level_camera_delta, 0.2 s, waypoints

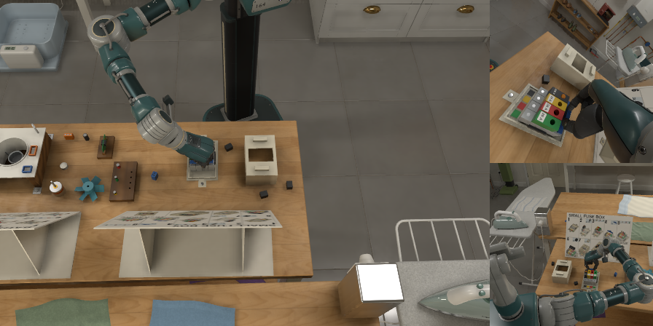R -101 1103 633, 0 100 1, 100 0 0, 8, tips 15 29 124, 16 59 125, 7 45 63, -10 42 56, -22 42 51. Base. Camera 1172, 2 87 49, 100 -2 0

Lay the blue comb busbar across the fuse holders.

R499506500500500500492t501504499i501496499m500499500r500500500l501499501 B500500500
